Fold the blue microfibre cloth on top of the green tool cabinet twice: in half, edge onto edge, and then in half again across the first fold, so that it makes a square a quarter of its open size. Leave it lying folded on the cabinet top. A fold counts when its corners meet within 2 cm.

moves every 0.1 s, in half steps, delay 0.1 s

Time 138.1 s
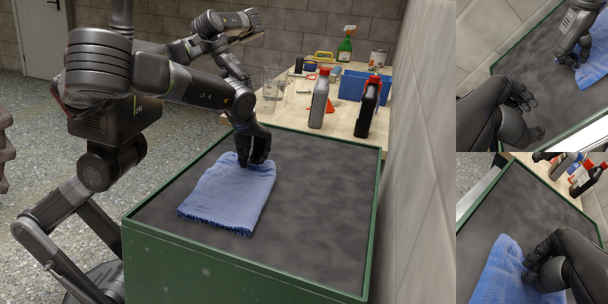C525 R518606465501600501554499584004t514533626i521552626m503553626r487553622l472549609e450534396 L508580506497600501410496543030t515476625i521431625m504430625r488430621l473428609e521534588

Rt502520494i499490496m501496497r500495500
Rt504533487i498483493m501493495
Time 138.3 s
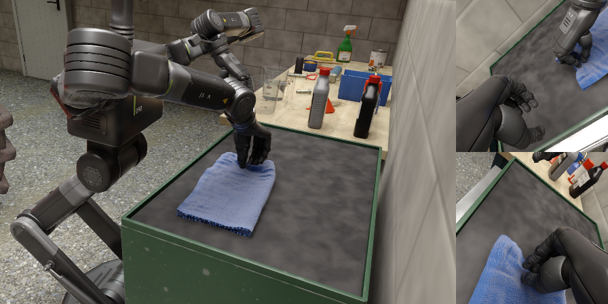C525 R518606465501600501554499584004t514532626i521551626m503551626r487550622l472549609e450534395 L508580506497600501410496543030t515476625i521431625m504430625r488430621l473428609e521534588

Rt506542480i497477489m501490494
hold
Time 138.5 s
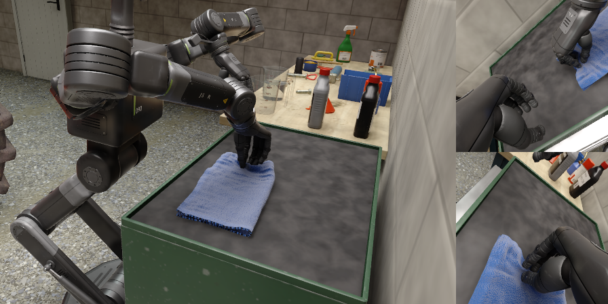C525 R518606465501600500554499584002t514534626i521552626m504552626r487548622l472549609e450534395 L508580506497600501410496543030t515476625i521431625m504430625r488430621l473428609e521534588

hold
hold
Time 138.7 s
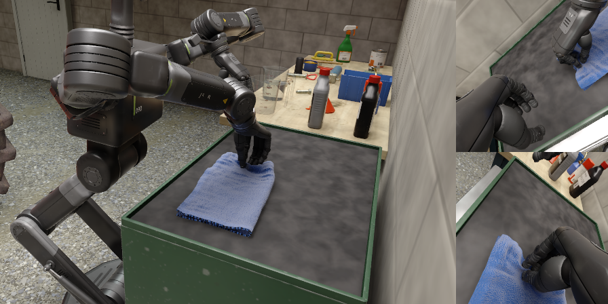C525 R518606465501600500554499584001t514535625i522551626m503552626r487548622l472549609e450534395 L508580506497600501410496543030t515476625i521431625m504430625r488430621l473428609e521534588

R499490498m502488495
R497474495
R496456491t505540480
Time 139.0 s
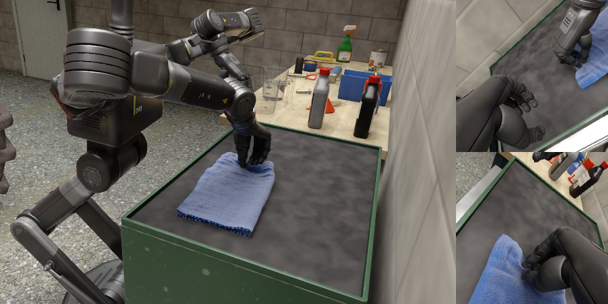C525 R518605464501600500554499584001t514536625i522551626m503551626r487548622l472549609e449534395 L508580506497600501410496543030t515476625i521431625m504430625r488430621l473428609e521534588

R493442486t506541480
R489430477
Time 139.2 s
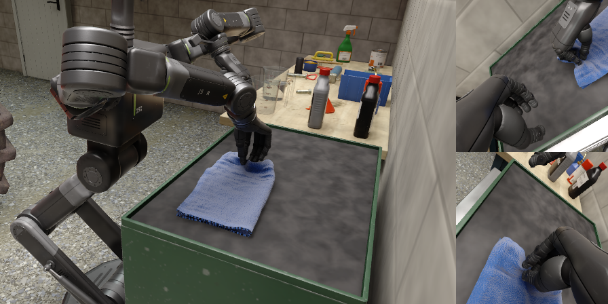C525 R517602464501600500554499584000t514536625i522551626m502551626r487548622l472549609e448533395 L508580506497600501410496543030t515476625i521431625m504430625r488430621l473428609e521534588

R485428468m503488494
R482430457
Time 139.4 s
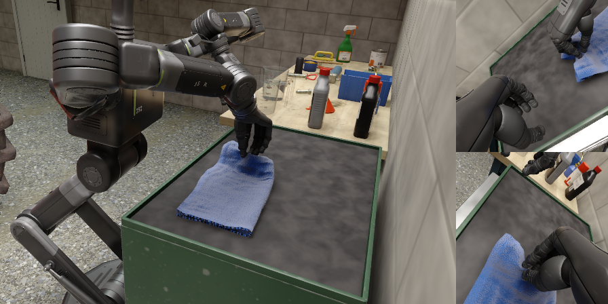C525 R517595461501600500554499584000t514536626i522551626m502551626r487548622l472549609e445532394 L508580506497600501410496543030t515476625i521431625m504430625r488430621l473428609e521534588

R481438452
R481454450
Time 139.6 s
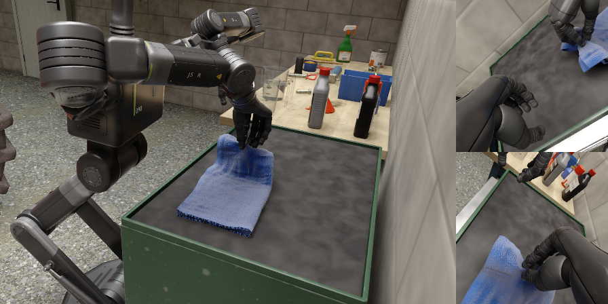C525 R515588457501600501554499584000t515536626i522551626m507551627r487547622l472549609e440532392 L508580506497600501410496543030t515476625i521431625m504430625r488430621l473428609e521534588

R482468455
R489484471
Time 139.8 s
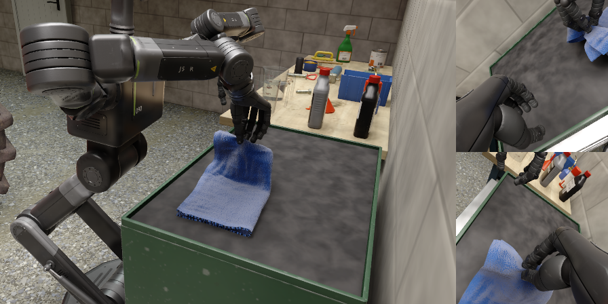C525 R513583452501600501554499584000t515536626i522551626m508551627r487547622l472549609e436533391 L508580506497600501410496543030t515476625i521431625m504430625r488430621l473428609e521534588

hold
hold
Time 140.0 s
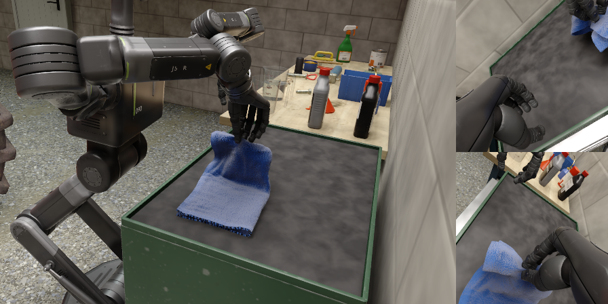C525 R512581448501600501554499584000t515536626i522551626m508551627r487547622l472549609e433534390 L508580506497600501410496543030t515476625i521431625m504430625r488430621l473428609e521534588

hold
hold
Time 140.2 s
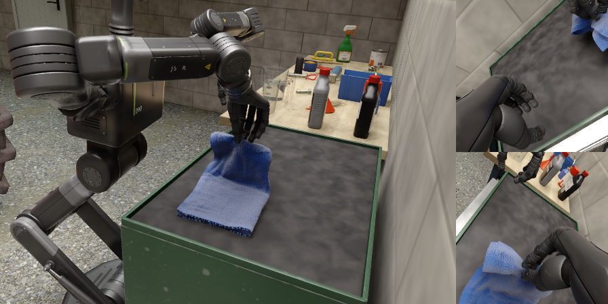C525 R512581448501600501554499584000t515536626i522551626m508551627r487547622l472549609e433534390 L508580506497600501410496543030t515476625i521431625m504430625r488430621l473428609e521534588

hold
hold
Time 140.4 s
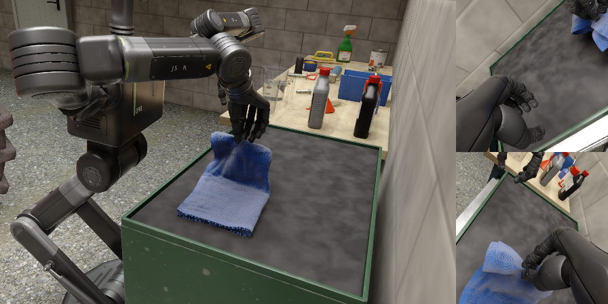C525 R512581448501600500554499584000t515536626i522551626m508551627r487547622l472549609e433534390 L508580506497600501410496543030t515476625i521431625m504430625r488430621l473428609e521534588

R499498504
hold
hold
